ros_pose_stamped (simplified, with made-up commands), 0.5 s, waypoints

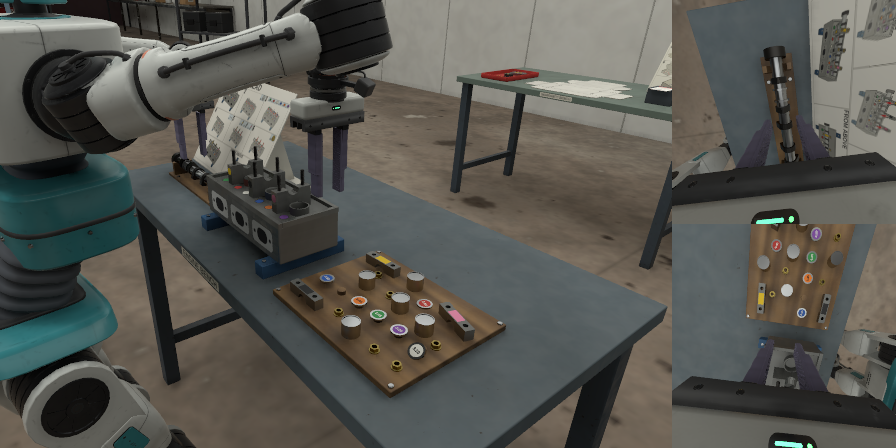R 434 -244 165, 0 0 -100, -99 14 0, 38. L 494 345 84, 0 0 -100, 99 -15 0, 45. Base. Camera -178 -865 504, 65 63 -43, 70 -71 1
right_pose: {position: {x: 0.4337, y: -0.2439, z: 0.1647}, orientation: {x: -0.654, y: 0.756, z: 0.001, w: 0.001}}
right_gripper: {position: 0.0378}
left_pose: {position: {x: 0.4939, y: 0.3454, z: 0.0845}, orientation: {x: 0.757, y: 0.654, z: -0.001, w: 0.002}}
left_gripper: {position: 0.0455}
base: {forward: 0.0000, left: 0.0000, turn_left: 0.000}

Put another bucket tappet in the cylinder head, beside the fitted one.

right_pose: {position: {x: 0.4264, y: -0.3564, z: 0.0643}, orientation: {x: -0.654, y: 0.757, z: -0.001, w: -0.002}}
left_pose: {position: {x: 0.4940, y: 0.3454, z: 0.0845}, orientation: {x: 0.757, y: 0.654, z: -0.001, w: 0.001}}
